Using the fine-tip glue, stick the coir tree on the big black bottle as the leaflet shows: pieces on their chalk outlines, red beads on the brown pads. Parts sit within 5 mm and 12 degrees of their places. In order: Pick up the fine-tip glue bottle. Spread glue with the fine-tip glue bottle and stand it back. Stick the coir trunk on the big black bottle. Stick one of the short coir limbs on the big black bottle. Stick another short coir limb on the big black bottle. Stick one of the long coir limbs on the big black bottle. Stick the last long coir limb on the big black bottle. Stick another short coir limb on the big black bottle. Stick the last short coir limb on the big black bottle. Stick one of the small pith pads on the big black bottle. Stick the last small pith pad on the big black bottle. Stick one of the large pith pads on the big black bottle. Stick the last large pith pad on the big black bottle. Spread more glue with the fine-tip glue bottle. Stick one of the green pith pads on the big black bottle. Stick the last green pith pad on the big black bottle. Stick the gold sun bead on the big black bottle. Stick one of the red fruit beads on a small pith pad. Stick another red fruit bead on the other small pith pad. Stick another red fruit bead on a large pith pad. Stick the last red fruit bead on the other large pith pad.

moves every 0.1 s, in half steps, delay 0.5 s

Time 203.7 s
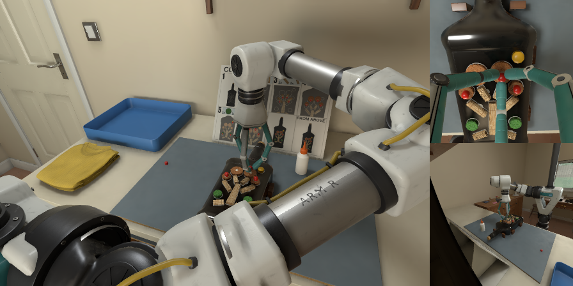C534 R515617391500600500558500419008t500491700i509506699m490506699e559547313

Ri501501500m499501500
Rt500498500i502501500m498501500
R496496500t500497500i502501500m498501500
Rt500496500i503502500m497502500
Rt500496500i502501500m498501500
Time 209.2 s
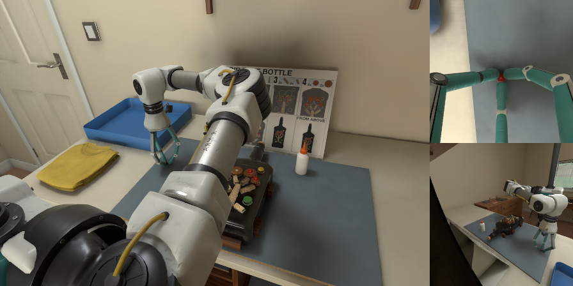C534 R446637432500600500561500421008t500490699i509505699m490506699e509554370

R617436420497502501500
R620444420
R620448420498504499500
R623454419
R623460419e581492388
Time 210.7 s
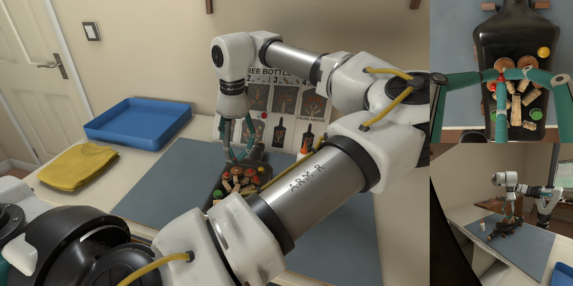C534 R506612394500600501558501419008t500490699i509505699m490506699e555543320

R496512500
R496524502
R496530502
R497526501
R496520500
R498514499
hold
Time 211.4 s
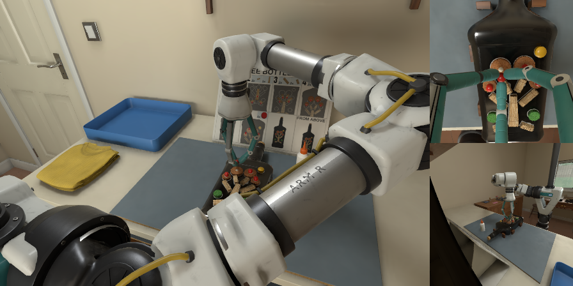C534 R506613394500600500558500419008t500490699i509505699m490506699e555544320

R498502499t500504499i494498498m505497499
Rt500501500i498499500m502499500
R496496500t500499500i501500500m499500500
Rt500499500i501501500m499501500
Rt500498500i502501500m498501500
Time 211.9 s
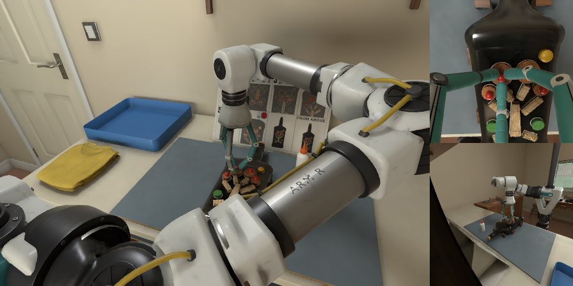C534 R506618394500600500558500419008t500490699i509505699m490506699e556546321

Rt500497500i502501500m498501500
Rt500496500i503502500m497502500
Ri503501500m499501500
R498498499t500498500i502501500m499500500
R498488499
R498470499
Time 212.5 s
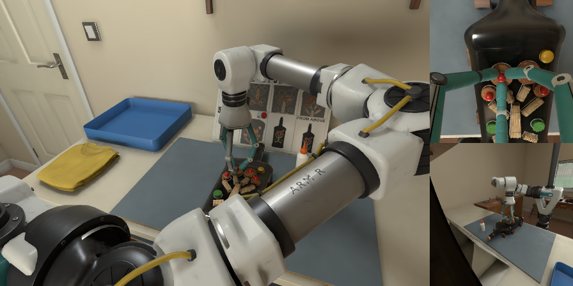C534 R506619394500600500558500419013t500488700i511507700m488507700e556546321

R500442493
R502410482
R506390468t500495500i505503500m495503500e498458466
R510382459t500489500i510505500m491505500e502460456
R512396455t500485500i513508500m487508500e502464456
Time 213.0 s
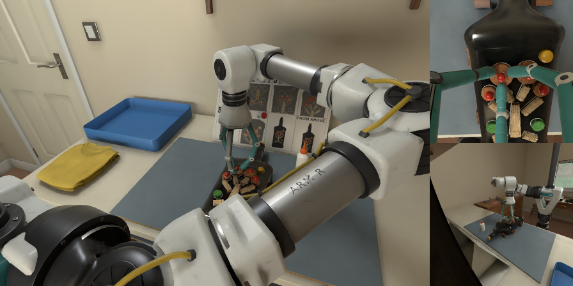C534 R506618394500600500558500419019t500484700i514508700m486508700e556546321

R510420462t500486500i513507500m487507500
R506448473
R501474484m496502500
hold
hold
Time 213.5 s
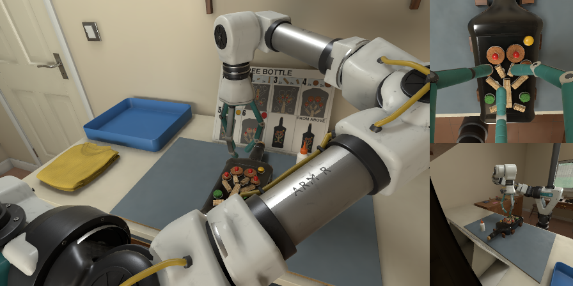C534 R508598389500600501558500419036t500475700i521512700m479512700e555539316

hold
hold
hold
hold
hold
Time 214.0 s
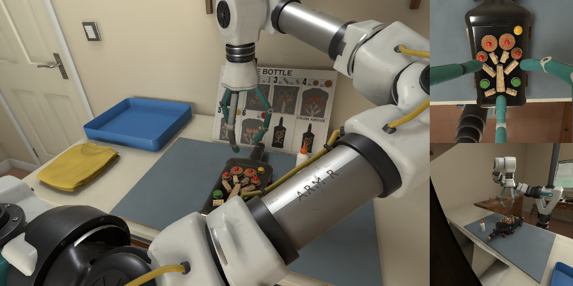C534 R509590384500600500558500419059t500464700i531518700m469518700e555536311

hold
hold
hold
hold
hold
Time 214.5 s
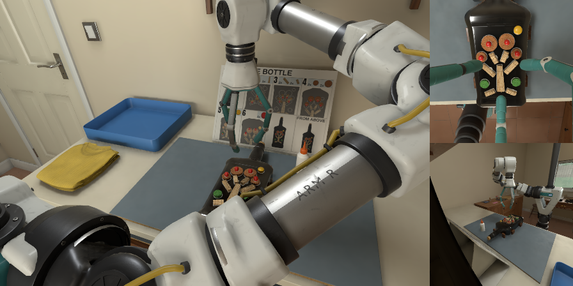C534 R509590384500600500558500419059t500464700i531518700m469518700e555536311

hold
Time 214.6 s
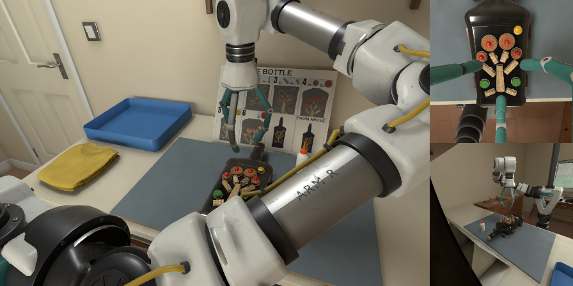C534 R509590384500600500558500419059t500464700i531518700m469518700e555536311

hold
hold
hold
hold
hold
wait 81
done
